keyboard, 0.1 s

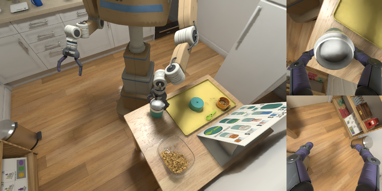R -477 598 615, -27 78 -57, -95 -30 3, 106, tips 0 -62 146, 0 61 147. L 72 706 427, -1 100 -1, 87 0 -49, 83, tips 0 50 145, 0 -49 146. Base. Camera 805, -2 82 58, 100 2 0

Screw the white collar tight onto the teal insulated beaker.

R> x1 L> f1 e1 x15
